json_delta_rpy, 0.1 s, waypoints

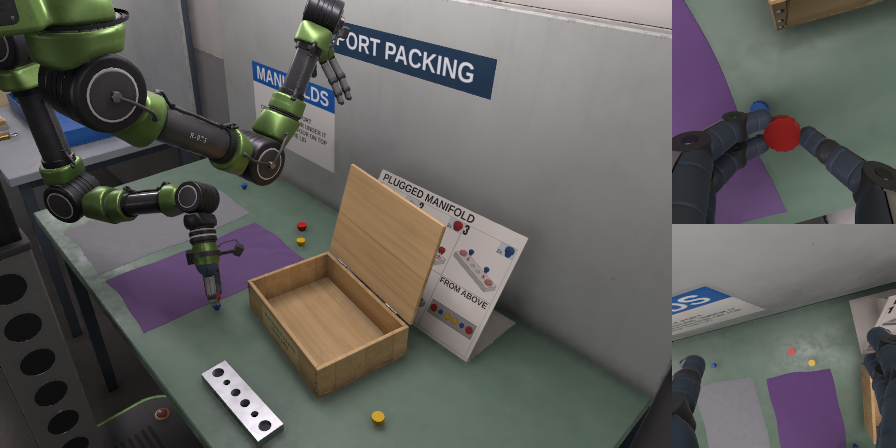R 695 -60 455, 36 9 -93, -15 -98 -16, 126, tips 0 -75 146, 12 74 147, -12 74 147. L 255 -158 67, 2 -2 -100, -47 -88 0, 21, tips 0 20 144, 12 -18 147, -12 -19 147. Base. Camera -162 -1053 871, 56 63 -54, 75 -66 1

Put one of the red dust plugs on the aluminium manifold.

{"right": {"position": {"x": -0.2, "y": 0.5, "z": 0.2}, "rotation": {"roll": -0.4, "pitch": -0.2, "yaw": 0.1}}, "left": {"position": {"x": -31.4, "y": -65.7, "z": 0.0}, "rotation": {"roll": 0.3, "pitch": 0.5, "yaw": -12.0}, "grip": 0.06, "thumb": {"thumb_x": 0.0, "thumb_y": -11.0, "thumb_z": -3.8}, "index": {"index_x": 0.0, "index_y": 9.8, "index_z": -3.0}, "middle": {"middle_x": 0.0, "middle_y": 9.8, "middle_z": -3.0}}, "base": {"forward": 0.1, "left": -0.2, "turn_left": 0.0}}
